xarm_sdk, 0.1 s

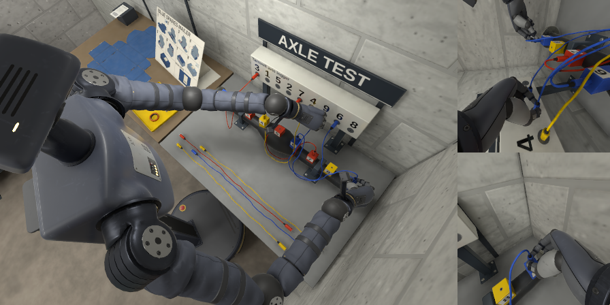R 687 -273 158, 41 54 -73, 81 -59 2, 2, tips 15 34 124, 16 59 125, 7 45 62, -10 43 56, -22 42 51. L 697 -23 227, 71 20 -67, -27 96 0, 2, tips 16 -35 124, 16 -60 125, 7 -46 63, -10 -43 56, -22 -42 50. Base. Camera 270 -334 1027, 7 42 -91, 88 -46 -14
right.set_servo_cartesian([687.2, -273.3, 158.4, 178.6, -43.1, 54.7])
right.set_gripper_position(21)
right.move_thumb(15.2, 34.4, 123.7)
right.move_index(15.8, 58.7, 125.0)
right.move_middle(6.7, 44.9, 62.3)
right.move_ring(-9.8, 42.6, 55.9)
right.move_little(-22.0, 41.7, 50.7)
left.set_servo_cartesian([697.5, -23.0, 227.1, 179.6, 47.8, -164.6])
left.set_gripper_position(21)
left.move_thumb(15.5, -35.1, 123.6)
left.move_index(15.8, -59.5, 124.8)
left.move_middle(6.9, -45.5, 62.5)
left.move_ring(-10.0, -43.5, 55.5)
left.move_little(-22.0, -42.1, 50.4)
base.move(0.0, 0.0, 0.0)

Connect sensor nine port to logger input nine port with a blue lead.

right.set_servo_cartesian([688.4, -272.3, 150.3, 179.2, -42.9, 54.4])
right.set_gripper_position(0)
right.move_thumb(16.8, 46.4, 120.2)
right.move_index(17.9, 47.2, 121.5)
right.move_middle(6.6, 44.9, 62.2)
right.move_ring(-10.0, 42.1, 56.1)
right.move_little(-21.6, 41.4, 50.9)
left.set_servo_cartesian([704.3, -20.7, 225.6, 179.5, 47.9, -164.6])
left.set_gripper_position(0)
left.move_thumb(15.6, -47.2, 119.6)
left.move_index(17.3, -48.5, 121.3)
left.move_middle(6.9, -44.8, 63.3)
left.move_ring(-10.1, -43.7, 55.4)
left.move_little(-21.6, -42.1, 50.4)
